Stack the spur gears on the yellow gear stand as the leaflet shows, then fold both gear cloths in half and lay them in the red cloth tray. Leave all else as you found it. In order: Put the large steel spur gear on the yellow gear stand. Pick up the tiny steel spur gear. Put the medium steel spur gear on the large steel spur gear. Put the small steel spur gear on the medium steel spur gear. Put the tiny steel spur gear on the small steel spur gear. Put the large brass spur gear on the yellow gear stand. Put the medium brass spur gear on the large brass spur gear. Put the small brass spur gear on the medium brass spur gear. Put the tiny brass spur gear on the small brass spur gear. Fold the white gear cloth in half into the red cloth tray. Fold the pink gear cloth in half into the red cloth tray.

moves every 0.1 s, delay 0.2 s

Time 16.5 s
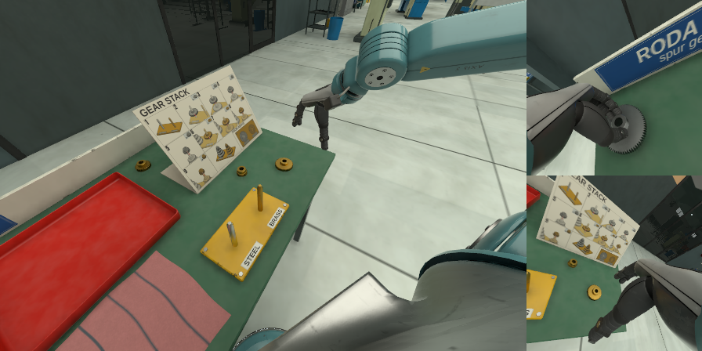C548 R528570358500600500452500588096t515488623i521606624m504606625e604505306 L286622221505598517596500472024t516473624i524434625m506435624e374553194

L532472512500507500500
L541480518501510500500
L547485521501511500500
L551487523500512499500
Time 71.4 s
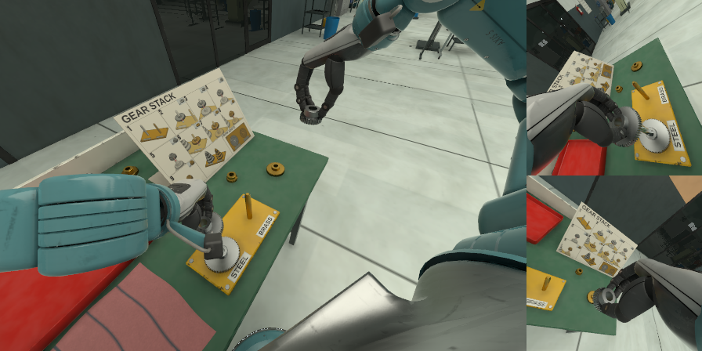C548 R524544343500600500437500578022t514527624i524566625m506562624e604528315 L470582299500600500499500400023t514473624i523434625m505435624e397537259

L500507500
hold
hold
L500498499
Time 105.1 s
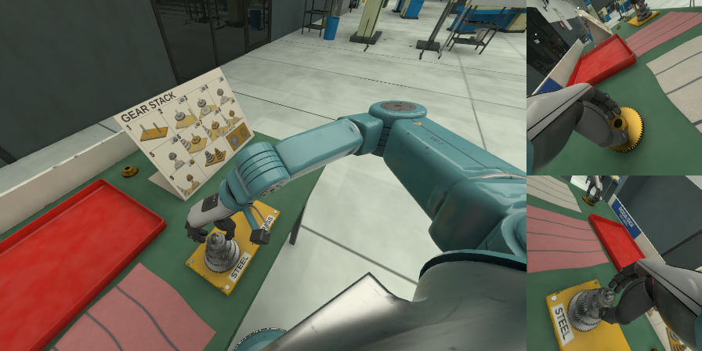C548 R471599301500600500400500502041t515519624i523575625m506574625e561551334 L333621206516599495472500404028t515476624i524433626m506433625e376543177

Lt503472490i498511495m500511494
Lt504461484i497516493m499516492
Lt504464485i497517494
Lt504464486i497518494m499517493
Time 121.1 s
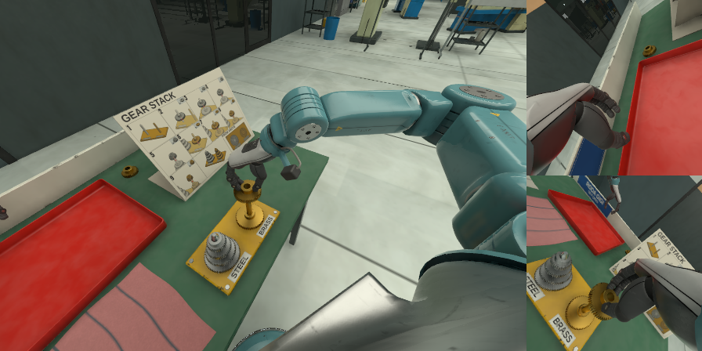C548 R489588327500600500404500528023t515528624i524567625m507566625e584542329 L335602307499600500524500403041t515481624i524425626m506425625e374544222

R500504500
R500505500
R500505500
R501503500
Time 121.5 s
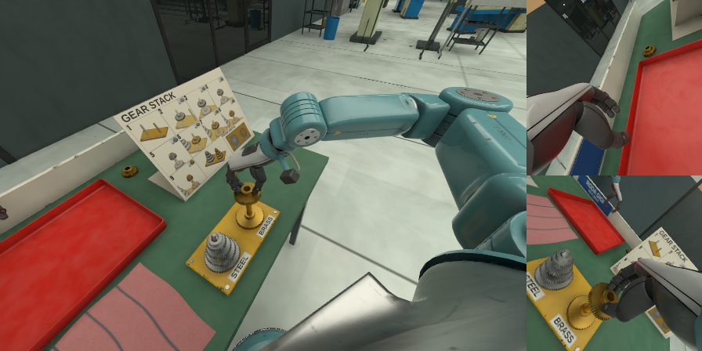C548 R488590327500600500404500528023t515528624i524567625m507566625e584543329 L335602307499600500524500403041t515481624i524425626m506425625e374544222

hold
R500499499
hold
hold
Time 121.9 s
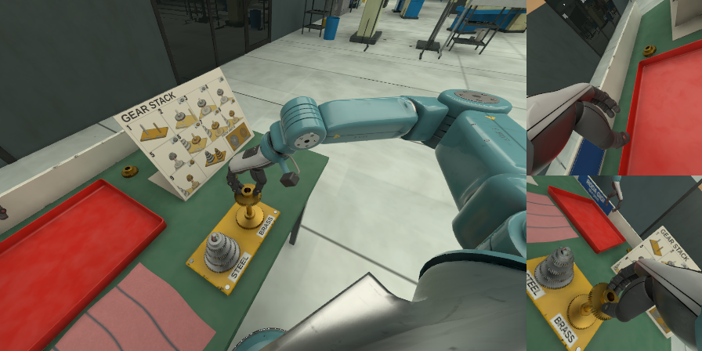C548 R489591328500600500404500528023t515528624i524567625m507566625e585544329 L335602307499600500524500403041t515481624i524425626m506425625e374544221

R500509499
R500520499
R501528499
R501530499
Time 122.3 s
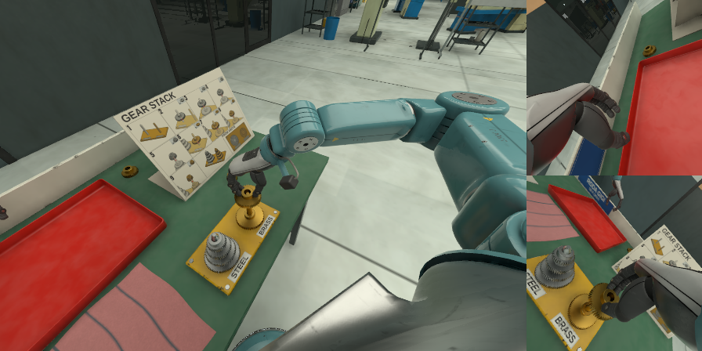C548 R489594328500600500404500528023t515528624i524567625m507566625e584545329 L335602307499600500524500403041t515481624i524425626m506425625e374544222

R500529499
R500525499
R501518498
R501512498
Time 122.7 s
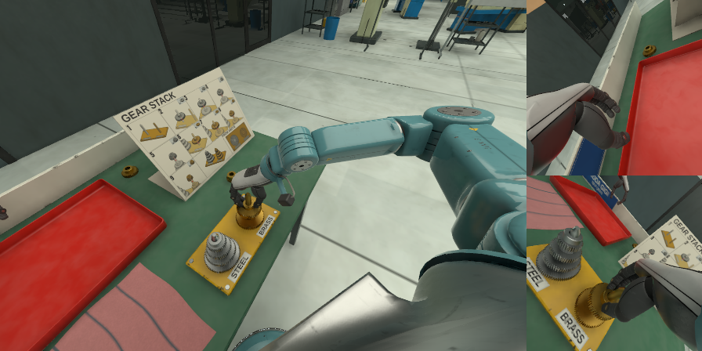C548 R489607328500600500404500528023t515528624i524567625m507566625e584550328 L335602307499600500524500403041t515481624i524425626m506425625e374544221

R500506499
R500503499t504526491i498486496m499486494
Rt501509498i499495499m500495498
Rt500499500i500501500m500501500
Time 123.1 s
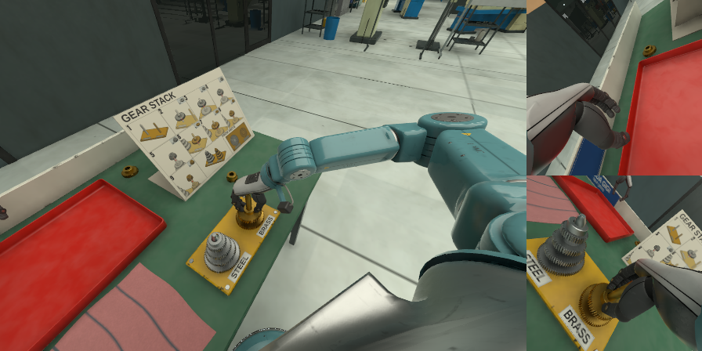C548 R489611328500600500404500528023t514528624i524567625m507566625e584553327 L335602307499600500524500403041t515481624i524425626m506425625e374544221

R501500499500500500500i500501500m500501500
R501500499t500499500i500502500m500502500
Rt500498500i500502500m500502500
Rt500494500i500505500m500505500
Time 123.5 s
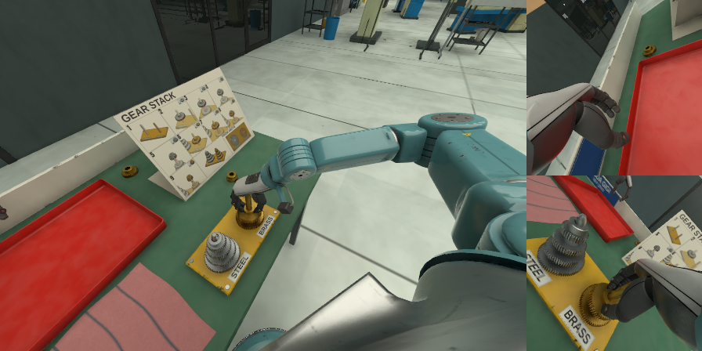C548 R489611327500600500404500528028t514526624i524569625m507569625e584553327 L335602307499600500524500403041t515481624i524425626m506425625e374544222

Rt501493500i500507500m500507500
R500500500i500505500m499507500
Ri500501500m499505500
hold
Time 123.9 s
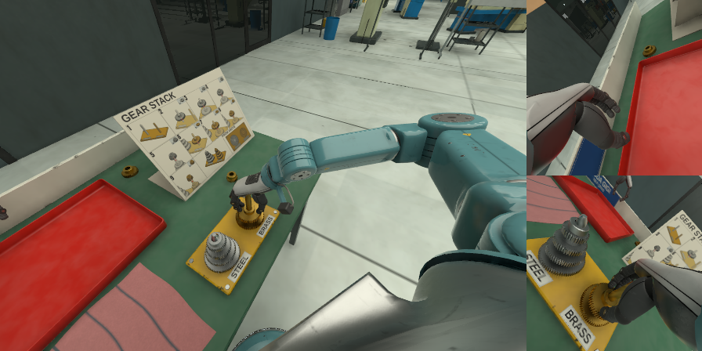C548 R489611327500600500404500528040t514520624i524575625m507575625e584553327 L335602307499600500524500403041t515481624i524425626m506425625e374544222

hold
R500483500m499500500
R500465500m500498500
R500453501m500497500
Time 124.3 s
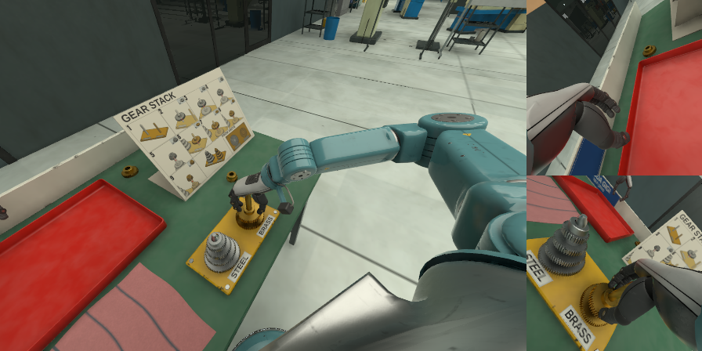C548 R489611327500600500404500528043t515519624i524575625m506578625e584553327 L335602307499600500524500403041t515481624i524425626m506425625e374544222

R503451502500501500500e503475502
R512460507500506500500
R523472513500512500500
R531482517500516500500
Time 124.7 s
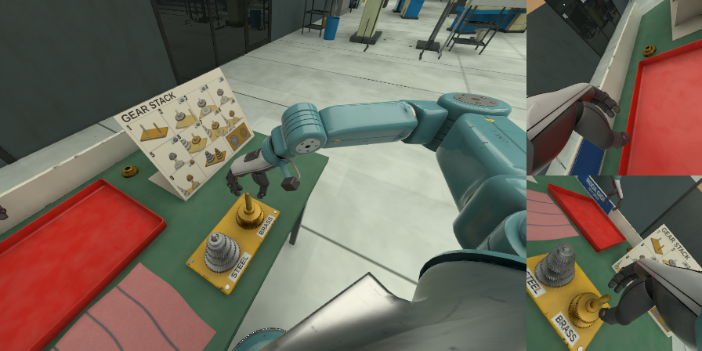C548 R490591328500600500404499530042t515518624i524575625m506575625e585545328 L335602307499600500524500403041t515481624i524425626m506425625e374544222

R534486520500518500500 L500499500
R535489521500519500500
R535489521500519499500
R535489521500518499500
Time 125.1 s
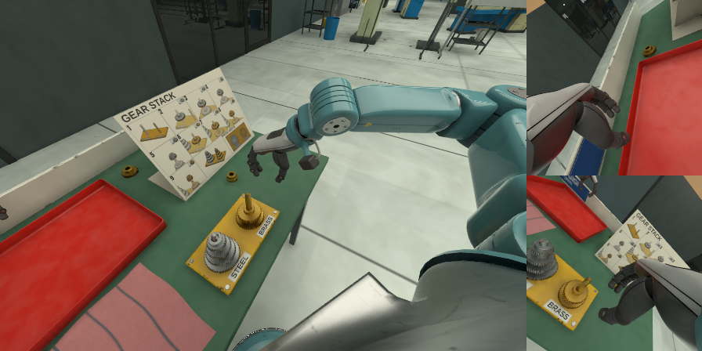C548 R503583336499600500414499552042t515518624i524575625m506575625e596540322 L335602307499600500524500403041t515481624i524425626m506425625e374544222

R534489520500518500500
R529491517500515500500
R521494512500511499500
R511497507500506499500
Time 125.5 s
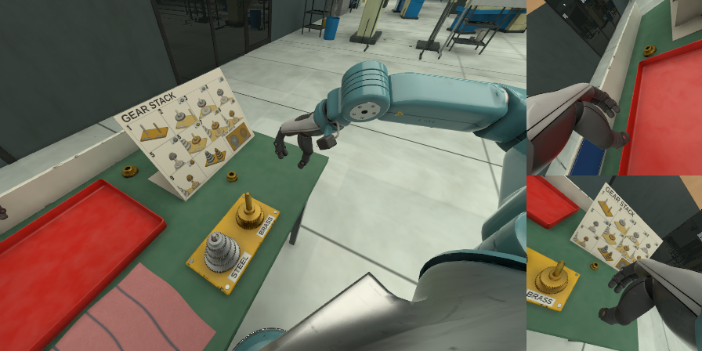C548 R518579345499600500432499573042t515518624i524575625m506575625e606538314 L335602307499600500524501403041t515481624i524425626m506425625e374544222

R504499503500502500500
hold
hold
B501500499
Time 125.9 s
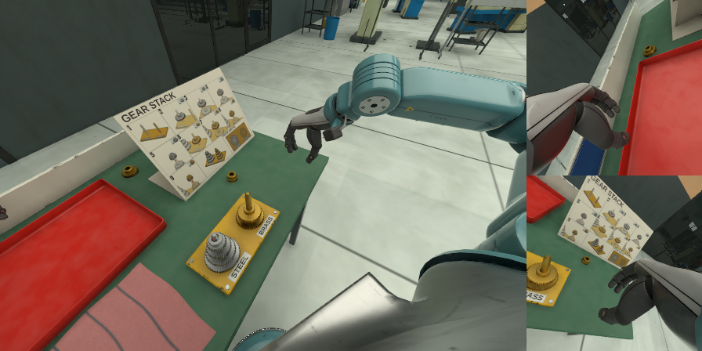C548 R522577347499600500437499578042t515518624i524575625m506575625e609537311 L335602307499600500524500403041t515481624i524425626m506425625e374544222

B505496490
B513488473
B521480456
B526475445
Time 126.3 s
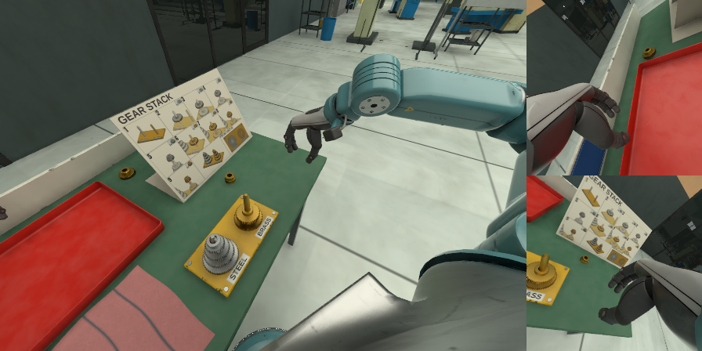C547 R522577347500600501437499578042t515518624i524575625m506575625e608537312 L335602307500600501524501403041t515481624i524425626m506425625e374544220

B528473441
B527474443
B523478452
B516485466
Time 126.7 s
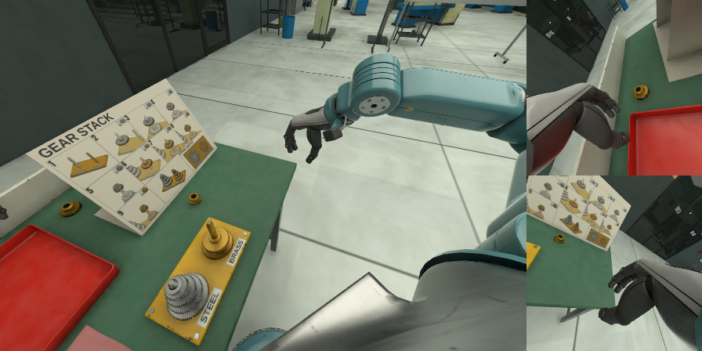C548 R522578347500600500437499578042t515518624i524575625m506575625e606537311 L335602307499600500524500403041t515481624i524425626m506425625e374544216

B507494484
hold
hold
hold
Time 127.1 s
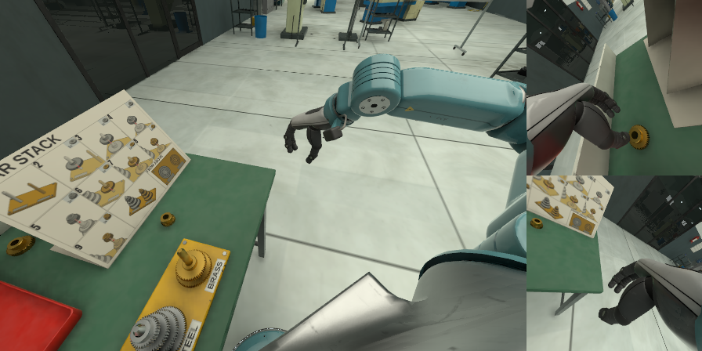C548 R522578347499600500437500578042t515518624i524575625m506575625e609537310 L335602307499600500524500403041t515481624i524425626m506425625e374544221

hold
hold
hold
hold
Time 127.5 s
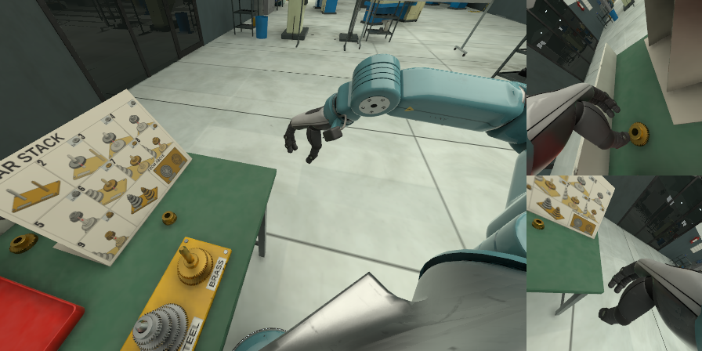C548 R522578347500600500437500578042t515518624i524575625m506575625e609537311 L335602307499600500524500403041t515481624i524425626m506425625e374544221

R500500500
hold
hold
L496509497500495500500
L493518494500489500500
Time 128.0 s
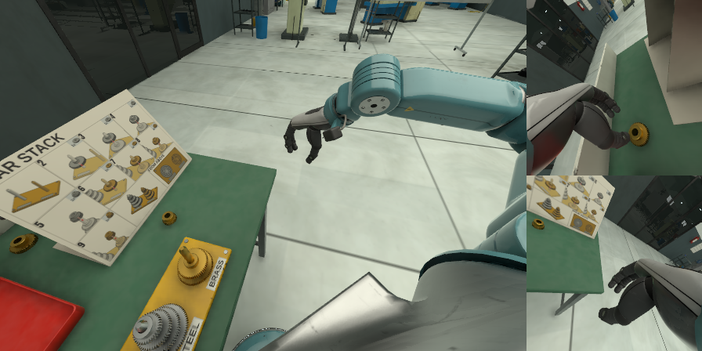C548 R522578347500600500437500578042t515518624i524575625m506575625e609537311 L335602307499600500524500403041t515481624i524425626m506425625e374544222

L492520492500488499500
L494516494500490499500
L497509497
L499503499
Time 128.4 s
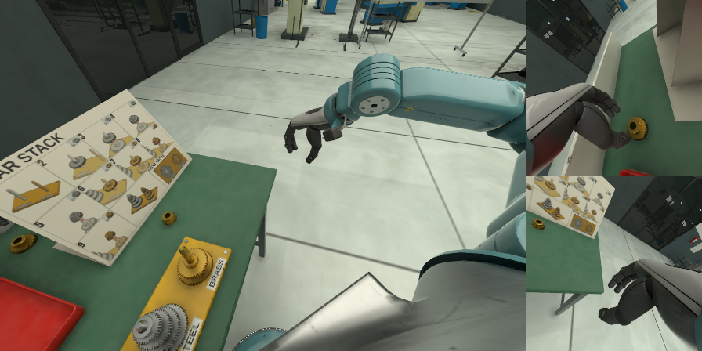C548 R522578347500600500437500578042t515518624i524575625m506575625e609537311 L333608305500600500536500407041t515481624i524425626m506425625e374546220

hold
hold
L503511507500499501500
L505523512
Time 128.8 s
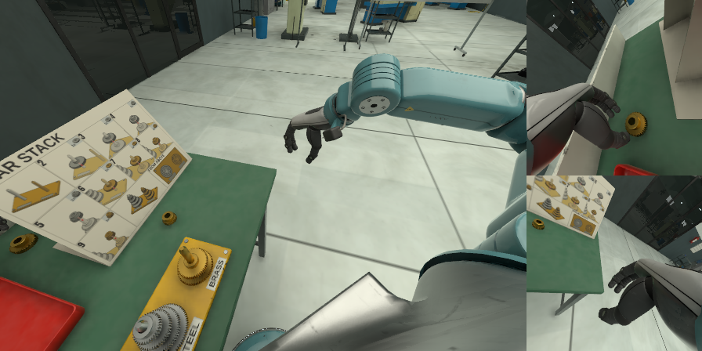C548 R522578347500600500437500578042t515518624i524575625m506575625e609537311 L332610304500600500540500408041t515481624i524425626m506425625e374547220

L504527510
L502524504
L500514500
hold
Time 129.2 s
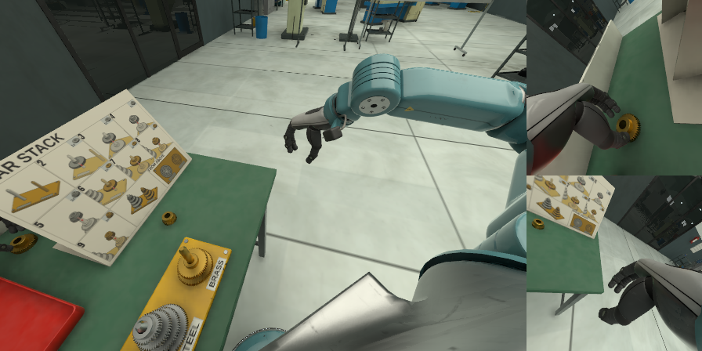C548 R522578347500600500437500578042t515518624i524575625m506575625e609537311 L333619308500600500541500409041t515481624i524425626m506425625e376551225

L500500500
Lt500498500i500504499m500502500
Lt500492500i500510499m500508500
Lt500488500i500512500m500512500
Lt500489500i500511500m500512500
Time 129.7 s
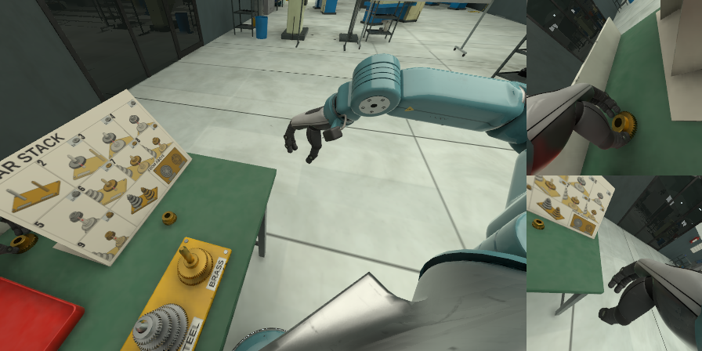C548 R522578347500600500437500578042t515518624i524575625m506575625e609537311 L333621308499600500541500409040t515481624i523426626m506426625e377553226

Lt500495498i500501499m500501499
Lt502481494i499507497m500505497
Lt503468487i498513494m499511493
Lt504466486i497516494m499514493
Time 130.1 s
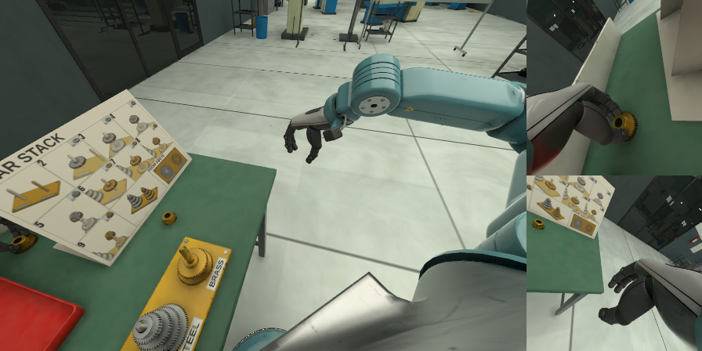C548 R522578347500600500437500578042t515518624i524575625m506575625e609537311 L333621308499600500541500409026t515476625i524434626m506435626e377553226

Lt504465486i497519494m499516493
Lt504466486
hold
hold
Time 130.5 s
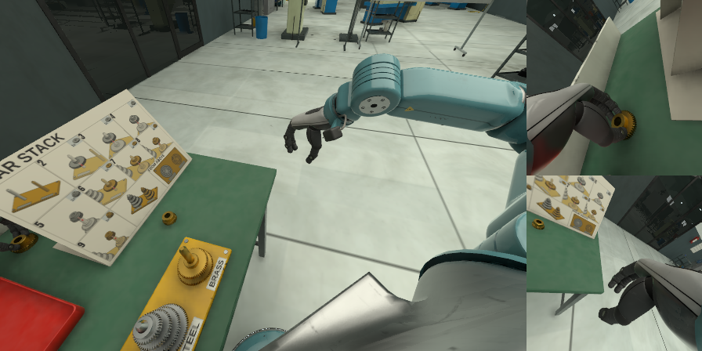C548 R522578347500600500437500578042t515518624i524575625m506575625e609537311 L333622307499600500541500409023t515472624i524433625m506434624e377553226

L501482500
L503466498500501500500
L514463487500504500500e489476471
L528470475500508500500e488478456
L536477468500510499500e491483451
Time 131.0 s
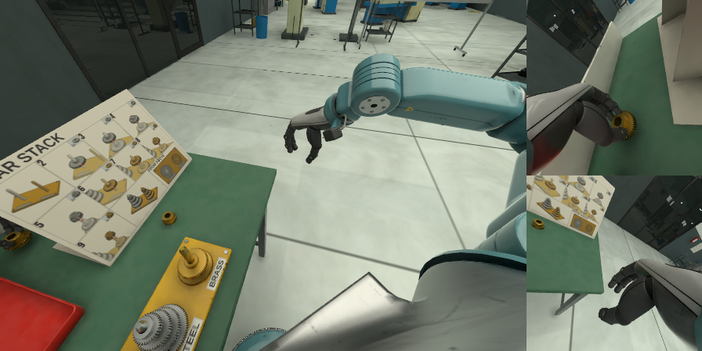C548 R522578347500600500437500578042t515518624i524575625m506575625e609537311 L334614307499600500540500408023t515472624i524434625m505435624e375549223

L539483465500511499500
L540485465499511499500
L541485465499511499500
L541485465500511499500
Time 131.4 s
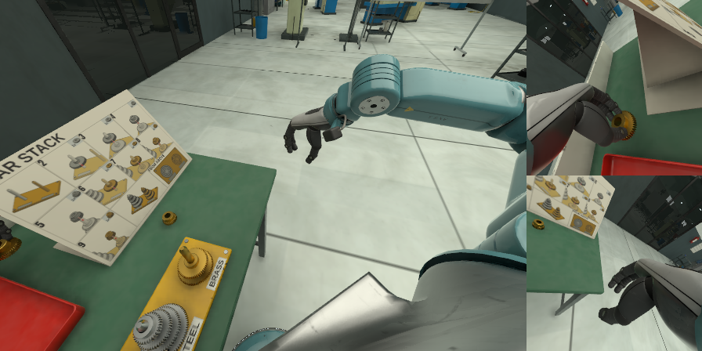C548 R522578347500600500437500578042t515518624i524575625m506575625e609537311 L347604295499600500528501404023t515472624i524434625m505435624e371542203

L540485465500511499500i497520493m500515494
L540485465499511499500
L541485465499512499500
L543486468500512499500
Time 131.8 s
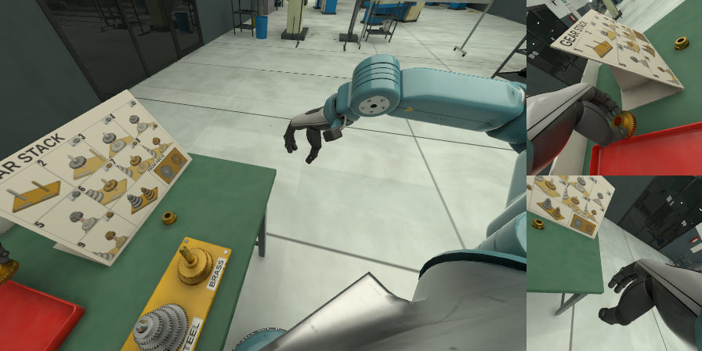C548 R522578347500600500437500578042t515518624i524575625m506575625e609537311 L365598280499600500512501401023t515472624i524434625m505435624e373539185

L546486474500512499500
L549487485499513499500
L552488495499513499500
L553490508500513499500
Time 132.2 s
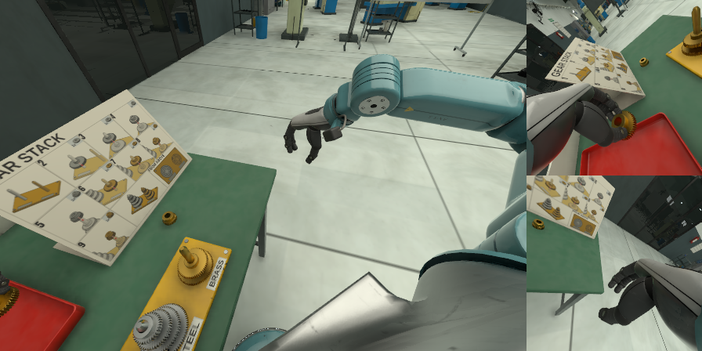C547 R522578347500600500437500578042t515518624i524575625m506575625e609537311 L383592267499600501495501400023t515472624i524434625m506435625e378537171

L552492516500512499500
L550493521500512499500e486500543
L549494523500511500500
L549493524500511500500
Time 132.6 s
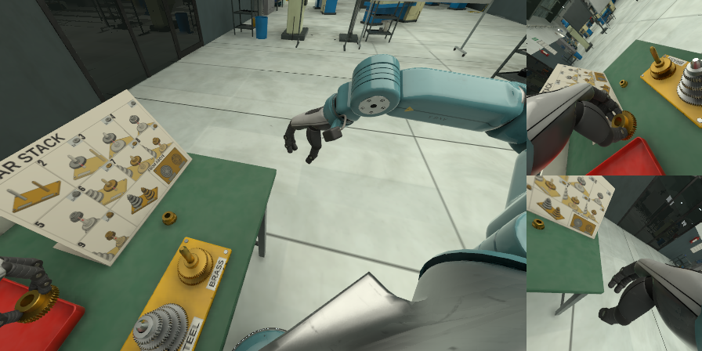C547 R522578347500600500437500578042t515518624i524575625m506575625e609537311 L406588269500600500476500403023t515472624i524434625m506435625e376537177

L550494523500511499500
L549494523500511499500
L549494523500511500500e505496561
L549493523500511500500e510494560
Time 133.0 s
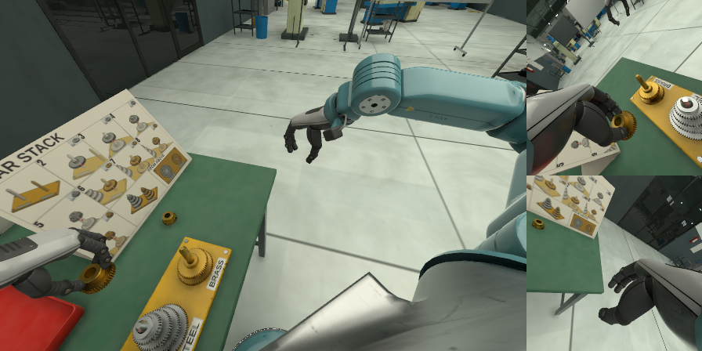C548 R522577347500600500437500578042t515518624i524575625m506575625e609537311 L427585279500600500460500408023t515472624i524434625m506435625e371537200

L548494522500511499500e515495557
L540498519501509499500
L530503514501507500500
L516508507
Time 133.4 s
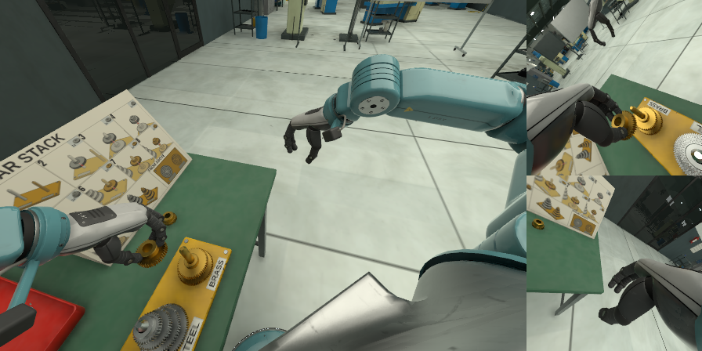C547 R522578347500600500437500578042t515518624i524575625m506575625e609537311 L448583289500600499446499416023t515472624i524434625m506435625e375535227

L505511502
L500507500
L499502499
hold
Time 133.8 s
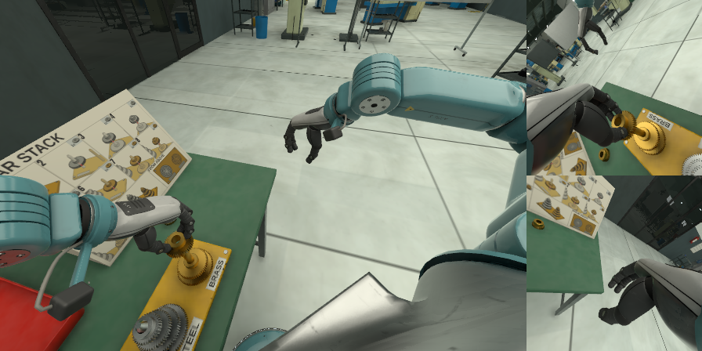C548 R522577347500600500437500578042t515518624i524575625m506575625e609537311 L456586293500600500441500419023t515472624i524434625m506435625e379537236

hold
hold
L500500500
L501501499i497521492
L501502499
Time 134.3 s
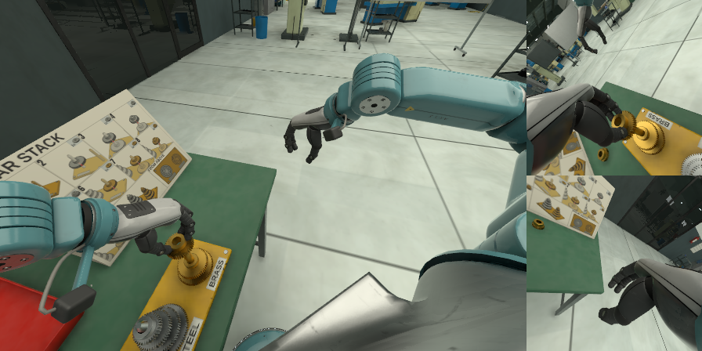C548 R522577347500600500437500578042t515518624i524575625m506575625e609537311 L456587293500600500441500419023t515472624i524434625m506435625e379537236

L501502499
L501503499
L501504499
L500505500
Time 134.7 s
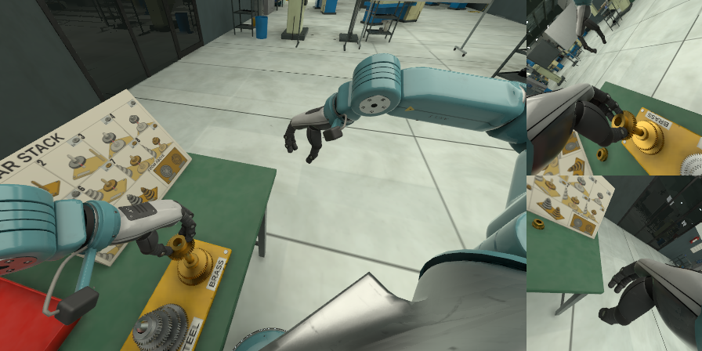C548 R522577347500600500437500578042t515518624i524575625m506575625e609537311 L456588292500600500441500419023t515473624i525434625m506435625e379538236

L500505500
L500505500
L500504500
L500502500
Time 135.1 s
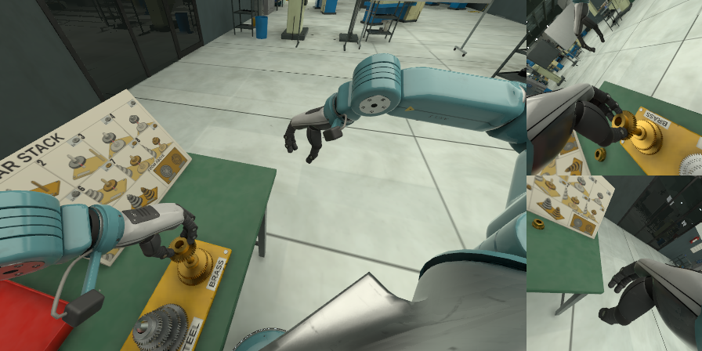C548 R522577347500600500437500578042t515518624i524575625m506575625e609537311 L457590292500600500441500419023t515472624i526434625m506435625e379540236

hold
hold
hold
hold
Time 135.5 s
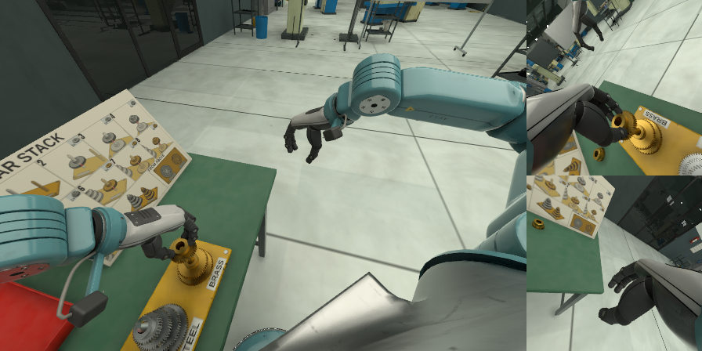C548 R522577347500600500437500578042t515518624i524575625m506575625e609537311 L457591292500600500441500419023t515473624i526434625m506435625e379540236

L501500499
Li495521492
hold
hold
L501510500500500499500
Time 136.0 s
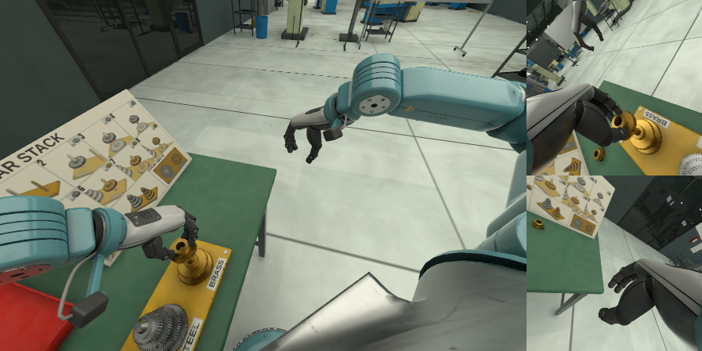C548 R522577347500600500437500578042t515518624i524575625m506575625e609537311 L457591292500600500441500419023t515473624i524434625m505435625e379541236

L501521500
L501526499
L501524499500501500500
L501519499e502509500
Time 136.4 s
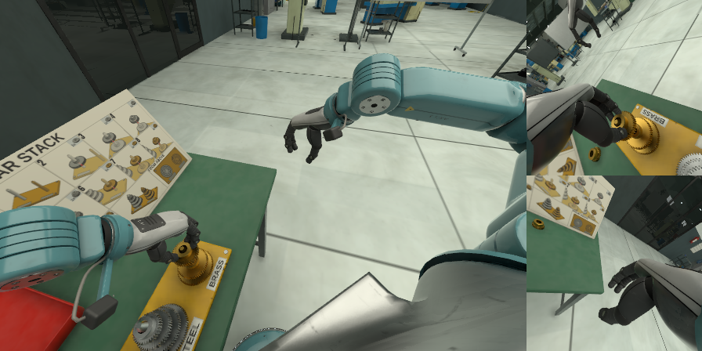C548 R522577347500600500437500578042t515518624i524575625m506575625e609537311 L457597292500600500441500419023t514473624i523434625m505435625e379544236

L501513499e501505500
L501507499e501503500
Lt505473490i498516494m500511496
L502500499t501491498i499506499m500504499
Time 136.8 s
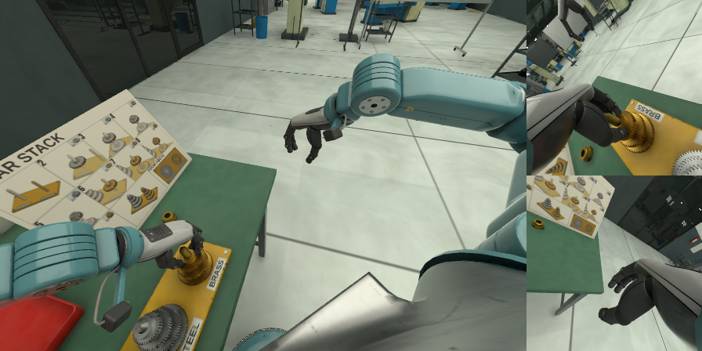C548 R522577347500600500437500578042t515518624i524575625m506575625e609537311 L457605292500600500440500420023t514473624i523434625m505435625e380548235

Lt500501500i500499500m500499500
Lt500501500m500499500
L501500499t500501500i500498500m500498500
Lt501501500i500498500m500498500
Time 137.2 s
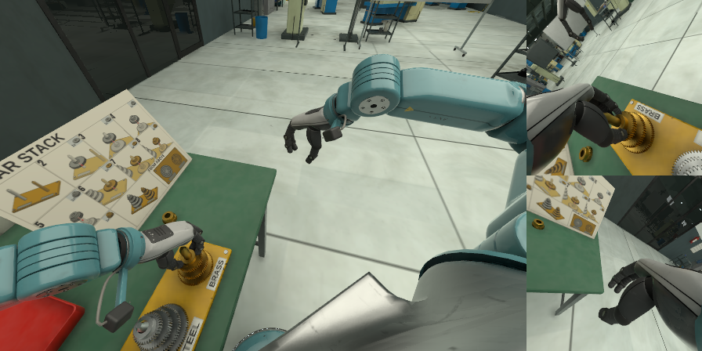C548 R522578347500600500437500578042t515518624i524575625m506575625e609537311 L457605292500600500440500420027t514475624i523433625m505434625e380549235

Lt501505500i500494500m500495500
Lt501508500i500494500m501491500
Lt501505500m501494500
Lt500502500m501498500
Lt500499500
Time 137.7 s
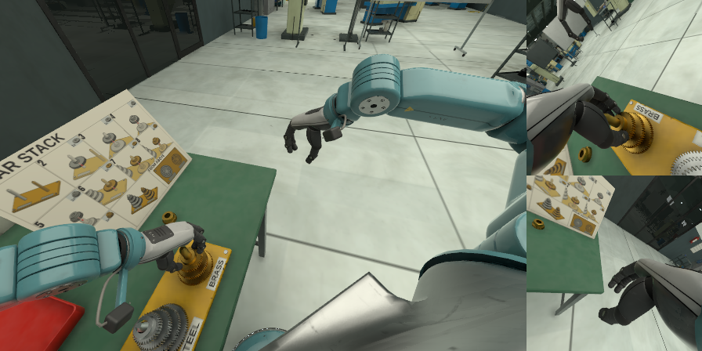C548 R522578347500600500437500578042t515518624i524575625m506575625e609537311 L457605292500600500440500420038t515480624i523427625m505427625e380549235

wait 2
R484506497 L500483500
R467512493500499500500 L499466500500499500500
R456516491 L492459499500497500500
R452517490500499500500 L485462497499494500500
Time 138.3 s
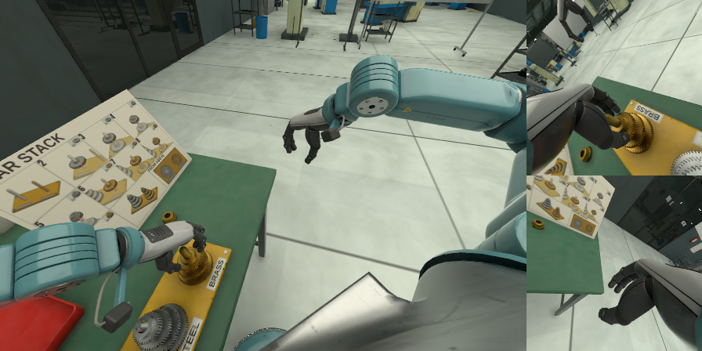C547 R519579347499600500437499578042t515518624i524575625m506575625e607537313 L457603292500600500440500420041t515481624i523426625m506425625e379547236

R450518489500498500500 L473473493499489500500
R450518489 L462486490500484500500e486488463
R449518489 L456492489500482500500
R449518489500499500500 L455493489500481500500
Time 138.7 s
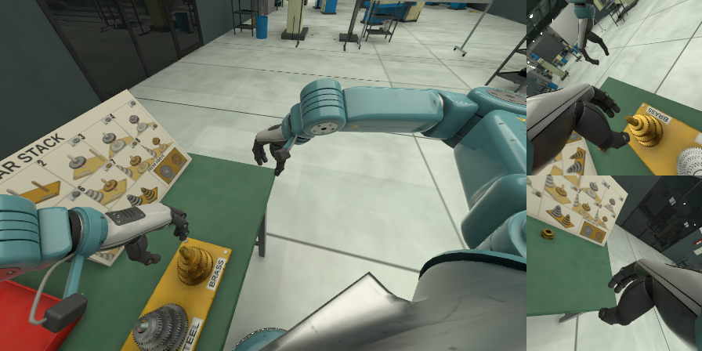C548 R499586342500600500436500576042t515518624i524575625m506575625e589543326 L450587290500600500448500414041t515481624i523426625m506425625e376539230

R450518490500498500500e448510513 L456493490500481500500
R450518490 L456493490499482501500
R450517490501499501500 L456493489499482501500
R450517489501498501500 L456493489500481500500
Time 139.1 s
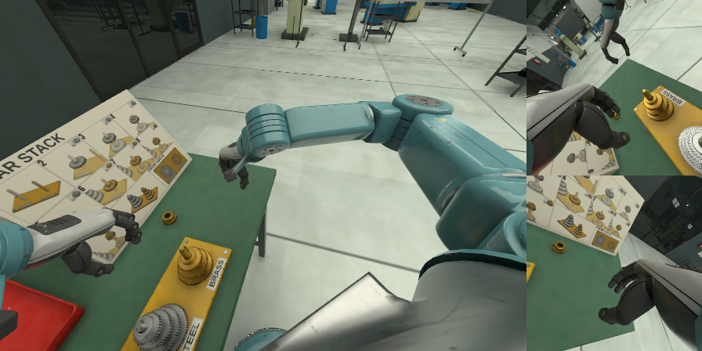C547 R478594338500600499434501575042t515518624i524575625m506575625e566548334 L431584286501600500474501403041t515481624i523426625m506425625e372536211

R450518489 L456494488500481500500
R450518490500499500500 L456493489500482500500
R450518490500499500500 L456493490500482501500
R452518490500498501500 L457494490500482501500
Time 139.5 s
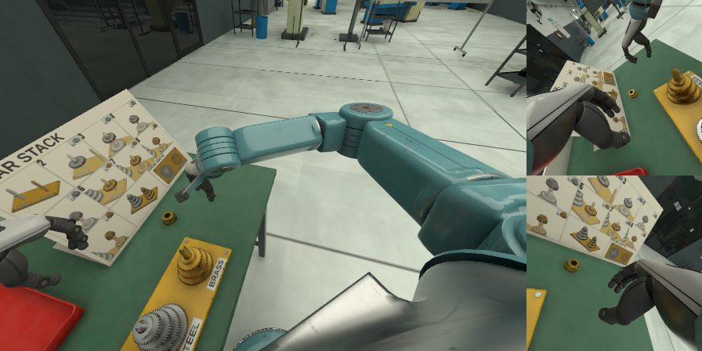C547 R456601333500600500433500574042t515518624i524575625m506575625e544553334 L412581280501600500502500400041t515481624i523426625m506425625e372536195

R460515491 L464495491500485500500
R470511494 L474496493499489500500
R484506497 L486497496499494501500
R495502500
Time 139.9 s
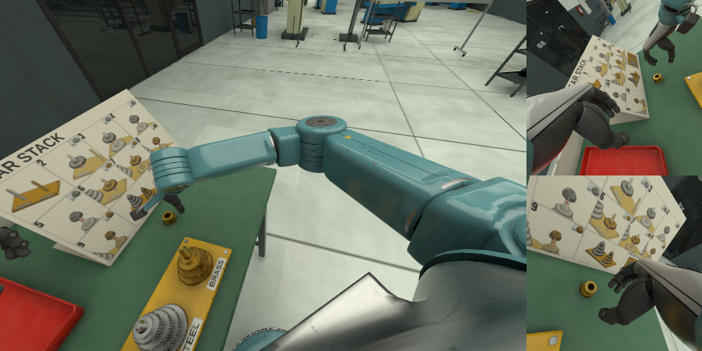C547 R436609328501600499431501573042t515518624i524575625m506575625e524556328 L395578276501600500527500404041t515481624i523426625m506425625e374536184

hold
hold
R492511500501499500500
R486522500
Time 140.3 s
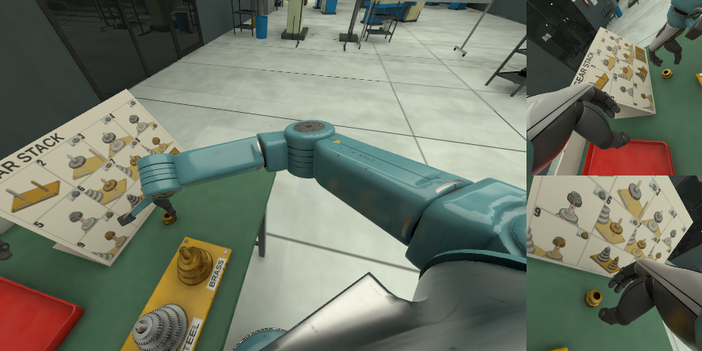C548 R431610327500600500431500573042t515518624i524575625m506575625e520557326 L391577275500600499532499405041t515481624i523426625m506425625e374535183

R489526500
R496523500
R500515500
R500505500
